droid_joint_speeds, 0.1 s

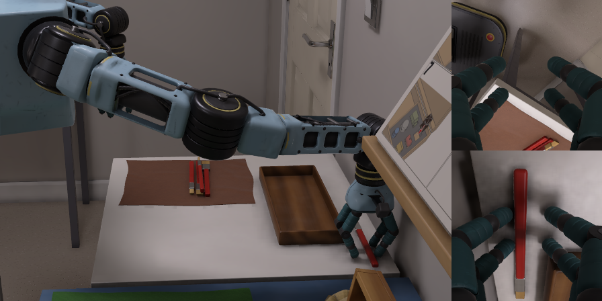R joints 65 44 -67 47 74 -81 -160, 566 -434 15, 0 0 -100, -94 33 0, 29, tips 19 -21 131, 19 25 132, -19 24 132, -19 -21 131. L joints 51 90 -63 142 -100 82 71, 303 290 99, 0 0 -100, 95 32 0, 39, tips 19 27 131, 19 -28 131, -19 -28 131, -19 27 131. Torso joints 663. Base. Camera -171 -1397 678, 39 84 -37, 91 -42 1

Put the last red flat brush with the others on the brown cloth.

[0.00, -0.01, 0.00, -0.01, 0.00, 0.00, 0.00, 0.83, 0.000, 0.011, -0.001, 0.000, 0.000, 0.000, 0.000, 0.000, 0.000, 0.000, 0.013, 0.000, 0.00, 0.00, 0.00, 0.00, 0.00, 0.00, 0.00, 0.66, 0.000, 0.000, 0.000, 0.000, 0.000, 0.000, 0.000, 0.000, 0.000, 0.000, 0.000, 0.000, 0.000, 0.000, 0.000, 0.00]
